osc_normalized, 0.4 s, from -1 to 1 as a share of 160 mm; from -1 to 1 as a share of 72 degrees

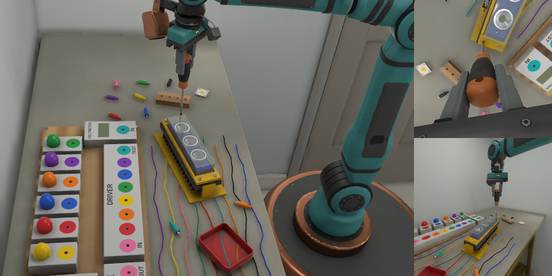R 603 -31 227, 0 0 -100, 65 76 0, 30. Camera 772 1084 971, -17 -74 -65, -99 13 10

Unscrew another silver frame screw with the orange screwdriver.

[0.005, 0.008, 0.000, 0.000, 0.004, 0.634, 0.62]
